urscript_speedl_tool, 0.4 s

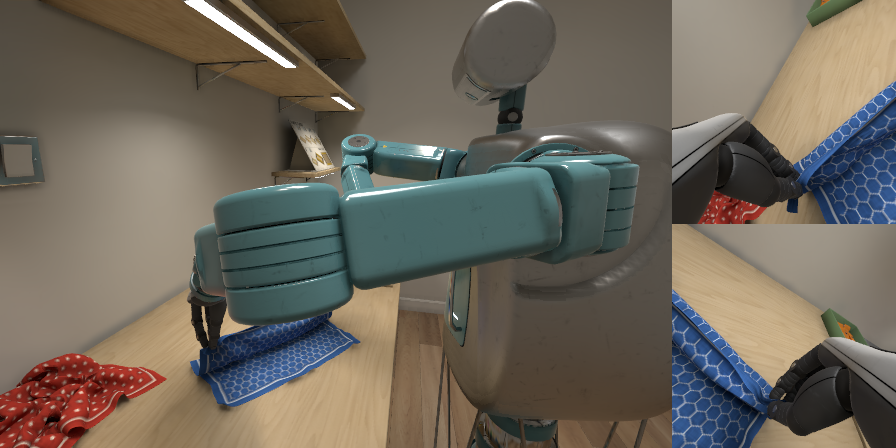R -13 352 744, -1 100 1, -70 -1 72, 0, tips 16 42 123, 21 56 124, 4 58 124. L -229 349 559, -1 100 1, 67 1 -74, 0, tips 15 -39 125, 20 -50 125, 4 -48 125. Base. Camera 1220, 0 22 98, 100 -1 0

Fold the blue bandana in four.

speedl(in_tool([0.002, -0.006, 0.004, 0.03, 0.00, 0.00]), a=5) # right
rq_move(255) # right
set_thumb([0.000, 0.000, 0.000]) # right
set_index([0.000, 0.000, 0.000]) # right
set_middle([0.000, 0.000, 0.000]) # right
speedl(in_tool([-0.001, 0.004, 0.004, -0.03, 0.00, 0.00]), a=5) # left
rq_move(255) # left
set_thumb([0.000, 0.000, 0.000]) # left
set_index([0.000, 0.000, 0.000]) # left
set_middle([0.000, 0.000, 0.000]) # left
set_base([0.000, 0.000, 0.000])
